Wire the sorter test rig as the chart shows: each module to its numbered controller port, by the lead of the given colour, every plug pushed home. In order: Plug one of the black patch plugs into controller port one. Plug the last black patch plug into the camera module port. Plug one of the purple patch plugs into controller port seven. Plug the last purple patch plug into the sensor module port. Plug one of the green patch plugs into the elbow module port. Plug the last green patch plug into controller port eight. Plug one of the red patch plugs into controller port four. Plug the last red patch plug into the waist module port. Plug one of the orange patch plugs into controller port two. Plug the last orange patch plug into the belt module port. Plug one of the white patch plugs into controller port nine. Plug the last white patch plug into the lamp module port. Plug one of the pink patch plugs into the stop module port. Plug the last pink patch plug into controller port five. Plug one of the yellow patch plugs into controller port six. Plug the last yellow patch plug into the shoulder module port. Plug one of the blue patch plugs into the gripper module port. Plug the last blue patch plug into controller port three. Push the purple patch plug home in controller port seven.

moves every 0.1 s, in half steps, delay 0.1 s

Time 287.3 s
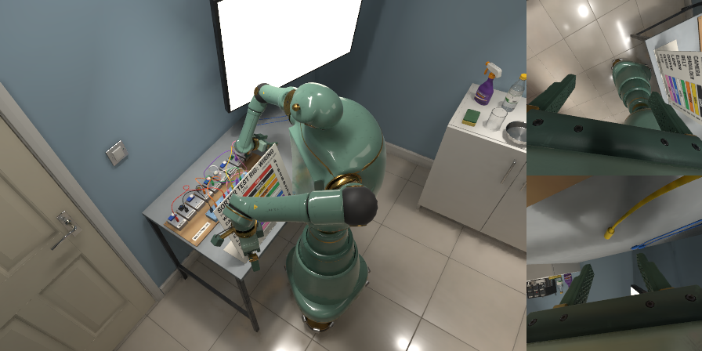C550 R480856607562550560430500572066e478767596 L469749385501600500474500597110e537675370

hold
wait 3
R500500497
hold
R500500500
hold
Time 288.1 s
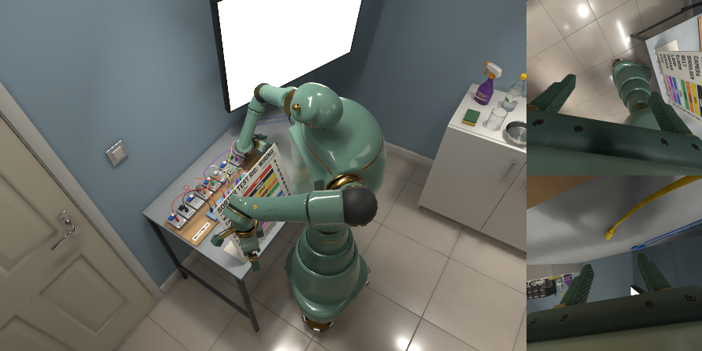C550 R480856606562550561430500571066e478767596 L469749385501600500474500597110e537675370

R505506504500500500466
R512520510
R517534517
R518542519502502501500
R515542513
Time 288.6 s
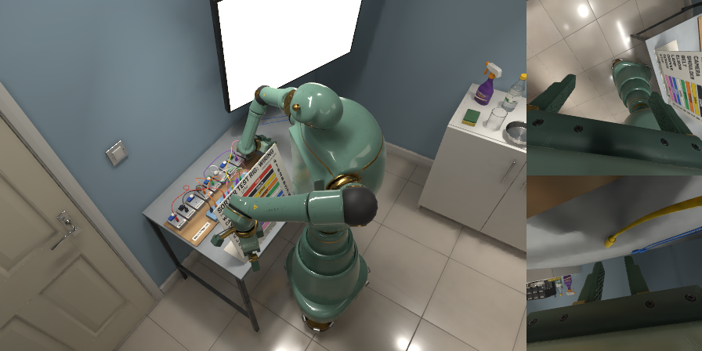C550 R482862609562550560430500572032e479770595 L469749385501600500474500597110e537675370

R509534508
R503524503
R502518501
R500510500
R500504500
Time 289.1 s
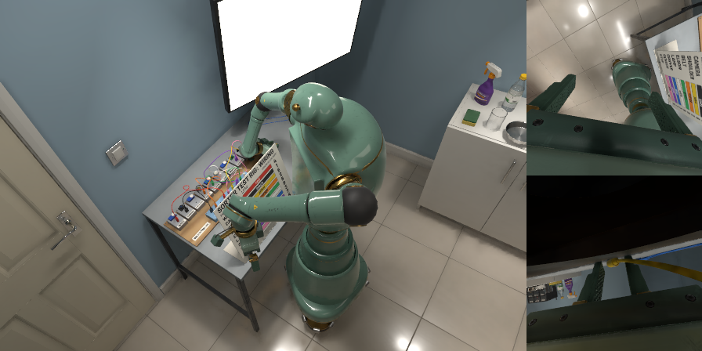C550 R484869611563549560431500572032e479776591 L469749385501600500474500597110e537675370

hold
hold
R498504499499500502468
hold
R500504500
hold
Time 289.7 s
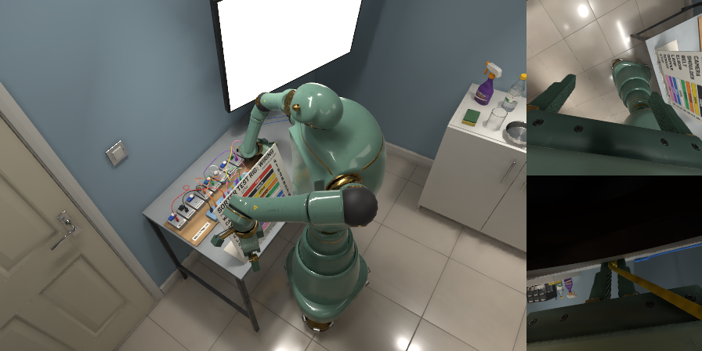C550 R484869611563549561431500572011e479776591 L469749384501600500474500597110e537675370

hold
hold
R500478497
R498446493
R490412484499502502500
R484394470499504502500
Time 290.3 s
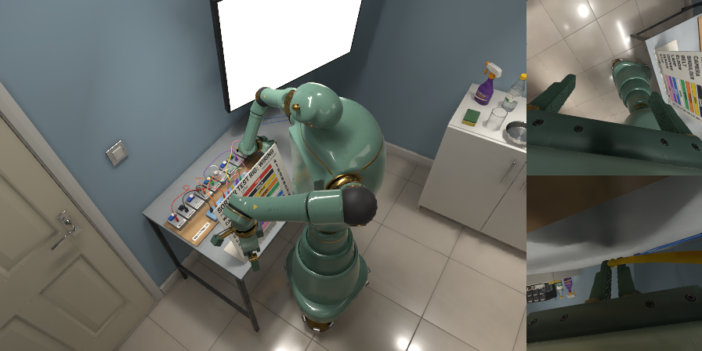C550 R483862610562551560430499572011e479772594 L469749385501600500474500597110e537675370

R470394452496506502500
R457404439495508503500
R448414428492512506500
R443420422491514511500
R439424421488516514500
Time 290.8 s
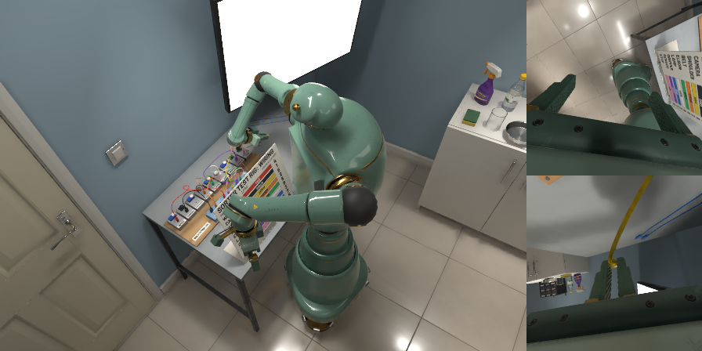C550 R474838597562557554435500576011e479756601 L469749385501600500474500597110e537675370

R436428421487518515500
R432428420486520519500
R429430420485522524500
R426430420484524528500
R424430420482526532500
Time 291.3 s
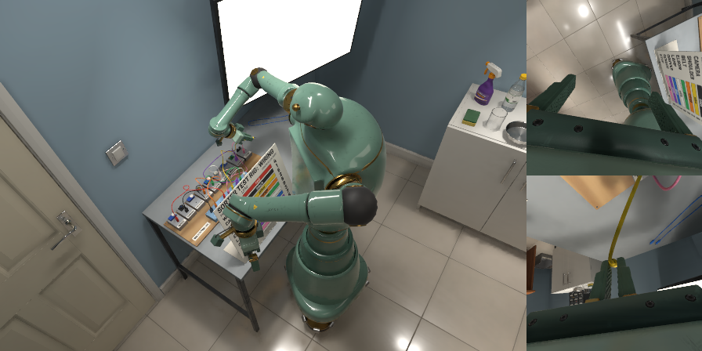C550 R455817573557575534450499587011e475749600 L469749385501600500474500597110e537675370

R421434420483528535500
R418442418483530538500
R411458417486530541500
R402476418488532545500
R396496418491532547500
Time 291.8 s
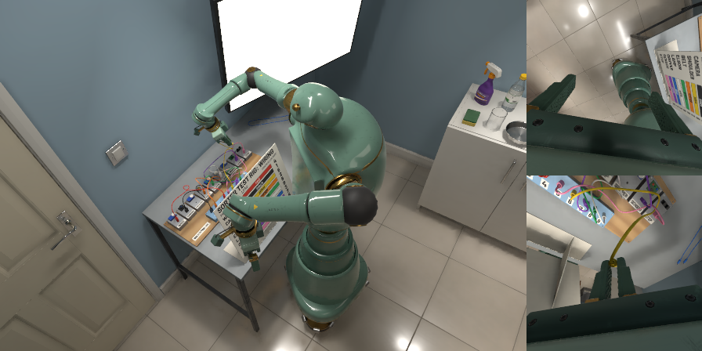C550 R432803552534594509475499597011e468746596 L469749385501600500474500597110e537675370

R395512417492532549500e464514466
R396528418496532550500
R399542421498532551500
R407554424501530551500
R413562430504530551500
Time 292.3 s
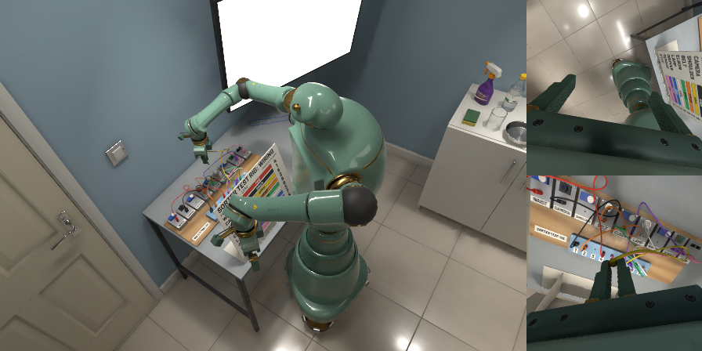C550 R405809530493600501505499600011e458751586 L469749384501600500474500597110e537674370

R422574435506528548500
R432584441509526545500
R449598458508522539500
R467608474508518531500
R485604490506510518500
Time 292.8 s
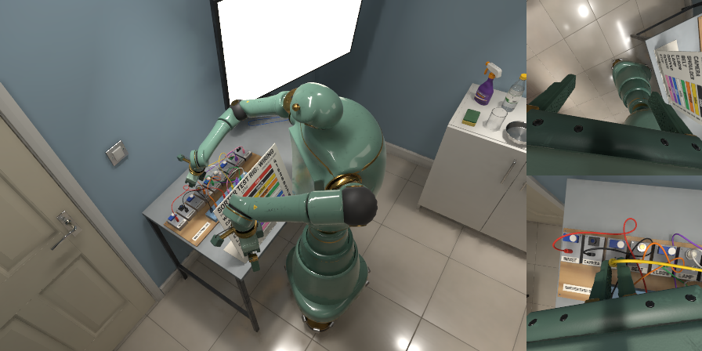C550 R387831515458590513530500595011e451766568 L469749384501600500474500597110e537674370

R497592497503502508500
R502574501
R504556501
R504532501
hold
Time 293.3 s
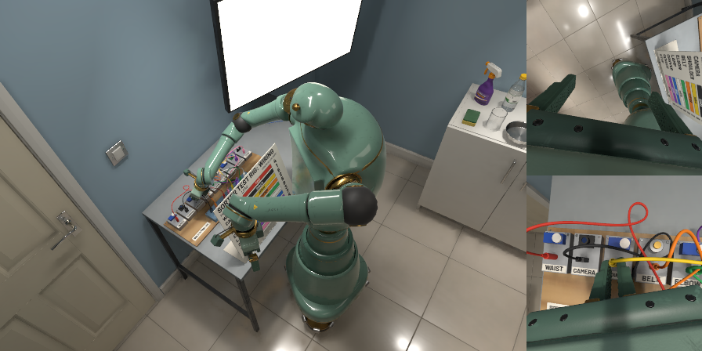C550 R386851514454587516532500595011e453777560 L469749384501600500474500597110e537674370

hold
hold
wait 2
R503500500
hold
hold
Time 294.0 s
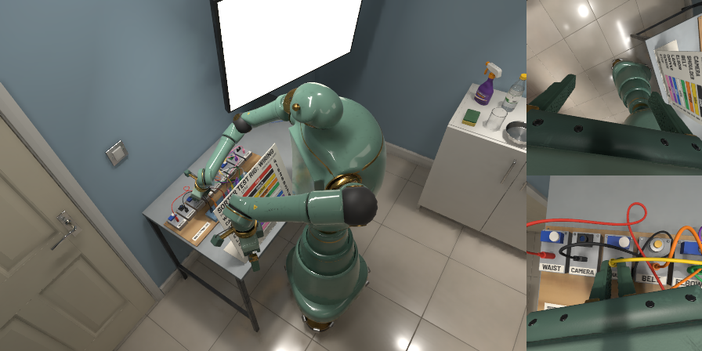C550 R386852514454587516532500595011e453778559 L469749384501600500474500597110e537674370

hold
R497504503
R496508505497500500500
R497512503
R499512502
R501512498
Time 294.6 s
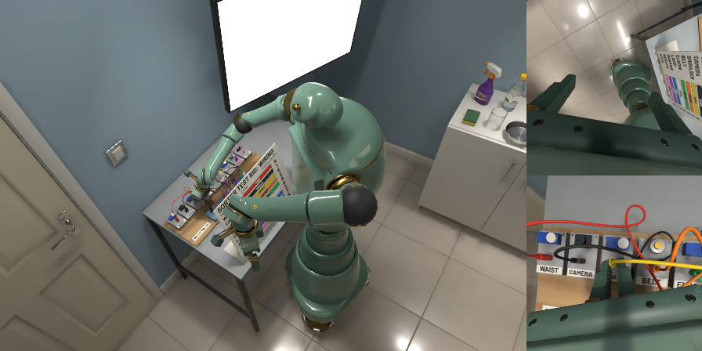C550 R386854515454587515532501595011e454778559 L469749385501600500474500597110e537674370

R501512498e497500495
R500512500
R500510500
R500508500
hold
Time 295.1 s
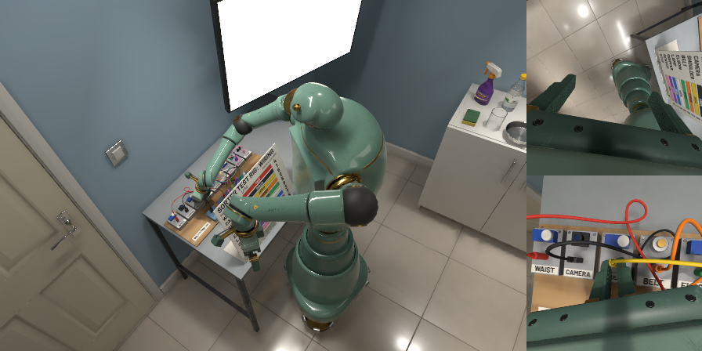C550 R386857515454587515532501595011e453779558 L470749384501600500474500597110e537675370

hold
hold
R499508502
R500514500
R500518500
R499522502500500500500
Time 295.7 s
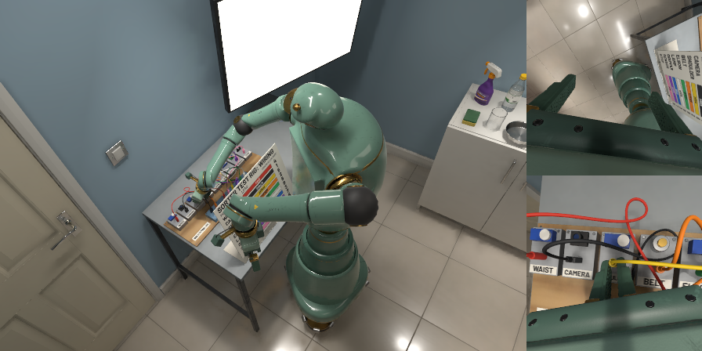C550 R386857514453587515532501595011e453779557 L470749384501600500474500597110e537675370

hold
hold
hold
R499506502
R499500502500500497518
hold
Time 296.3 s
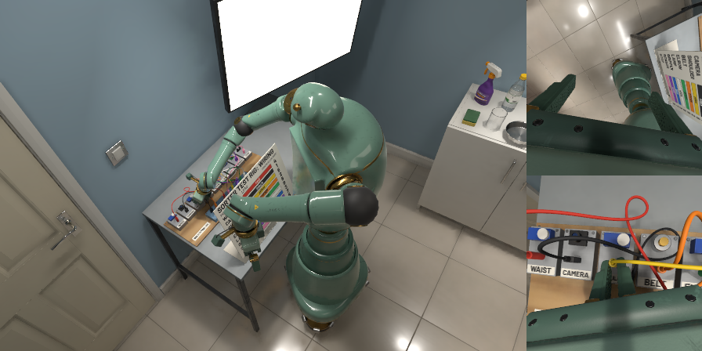C550 R386859514453587515532501595011e454780557 L470749384501600500474500597110e537675370

R500498500
hold
hold
R506492500
R510482498
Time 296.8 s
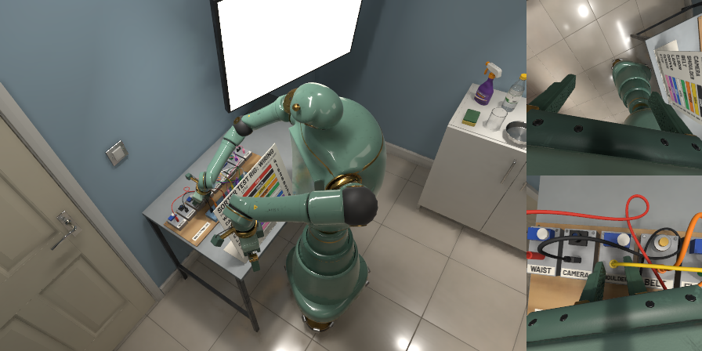C550 R386858514454587515532500595028e454780557 L469749384501600500474500597110e537675370

R517468496
R523456491
R536438483
R545422476e496476526
R549416471502500501500e493474520
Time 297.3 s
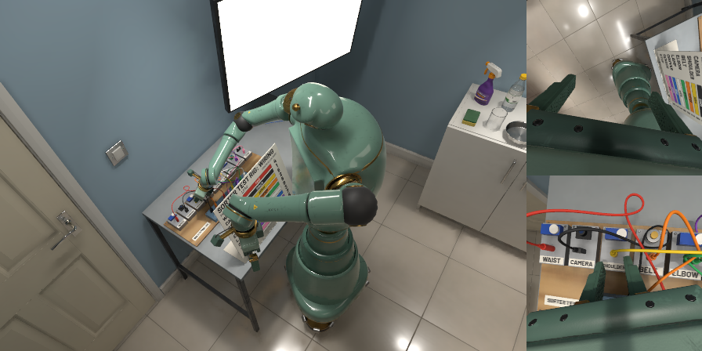C550 R390851513453587515532501595029e454777562 L469749385501600500474500597110e537675370

R549418468e491478511
R545428470502500501500
R536438473503498503500
R528452480
R522464484
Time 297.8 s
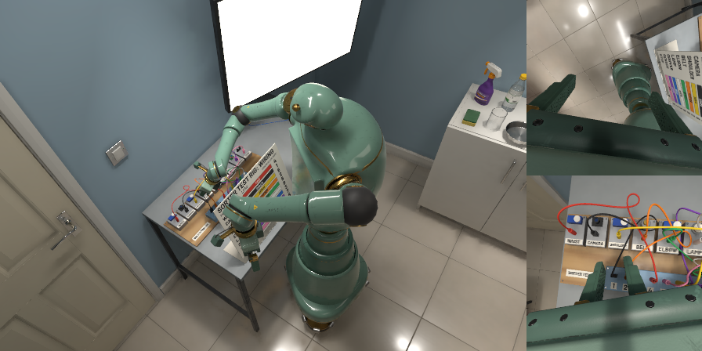C550 R403828505451586515531501595029e452772565 L469749384501600500474500597110e537675370

R514480491
R505492497
hold
hold
hold
B496496491
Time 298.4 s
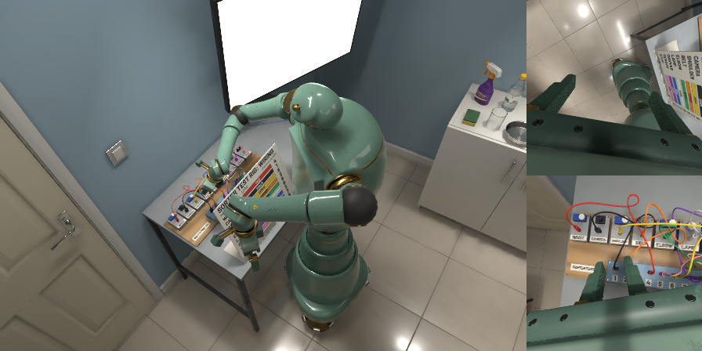C550 R406823503451586516531500595029e451771565 L469749385501600500474500597110e537675370

B489488474
B482481457
R502500510499500502500 B476476444
B473473438
B472473437
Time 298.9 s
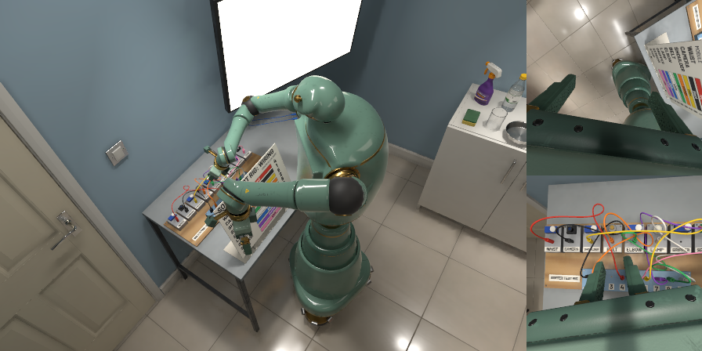C550 R415823527453586522542500591029e467771583 L464749402501600500485500599110e530675380

B475476444
B481481456
B489488473
hold
hold
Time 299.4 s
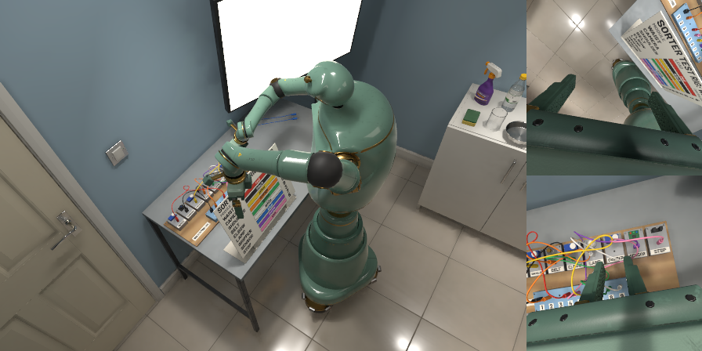C550 R434823563457586529557501582029e495771608 L461748431501600499503501600110e521675397

hold
hold
hold
hold
hold
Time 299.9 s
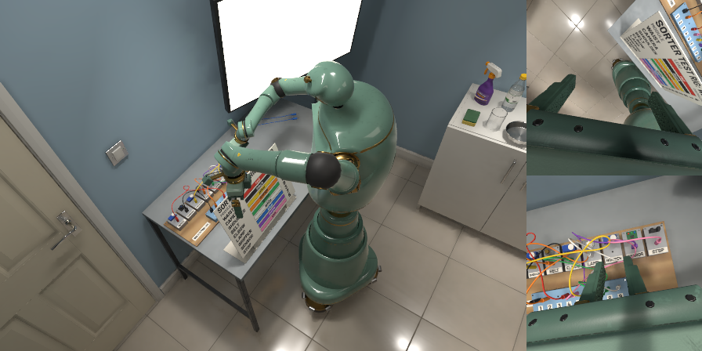C550 R434823563458586530558500582029e495771608 L460749431501600500503500600110e521675397

hold
hold
hold
R520502517497490495538
R541506535492478488500
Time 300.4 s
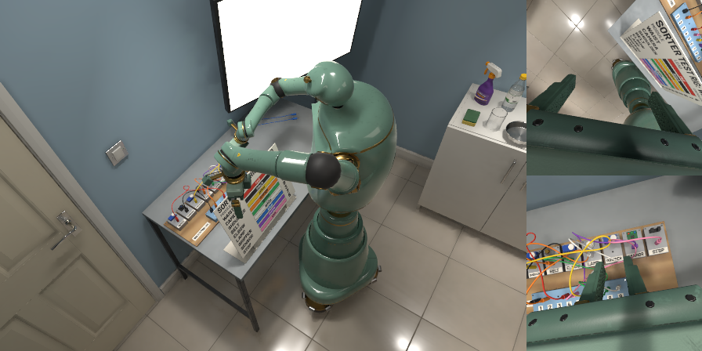C550 R434823562458586530558500582029e495771608 L460749431501600500503500600110e521675397

R565510559487464478500
R583512575485452468500
R588512579486446461500
R588510576489446458500
R585512573491446455500
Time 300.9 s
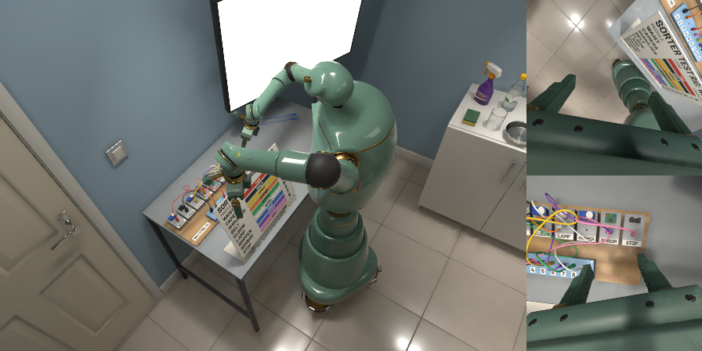C550 R451826578472596508526499597067e514761627 L460749431501600500503500600110e521675397

R586516575497446452500
R585524576502448452500
R585530579506450450500
R584536581512452450500
R585542585518454449500
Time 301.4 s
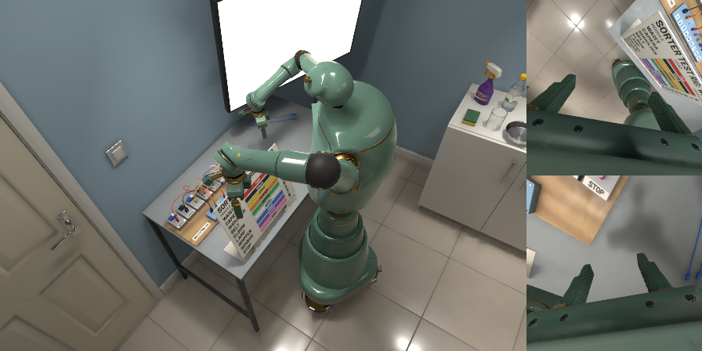C550 R473832598512599503477500597067e525754634 L460749431501600500503500600110e521675397

R584548589522456450500
R586548593525460450500
R582548598528466453500
R575544602531472458500
R563542608530480462500
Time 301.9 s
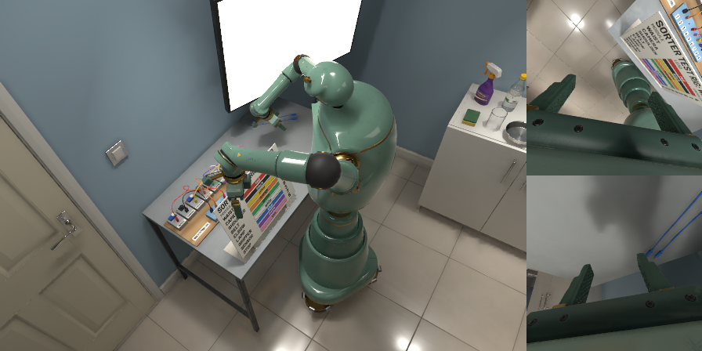C550 R495844622547582532443501582067e524759632 L460749431501600500503500600110e521675397

R550538610528486468500
R537532604522490474500
R526526589516494485500
R516520570509496492500
R511514552
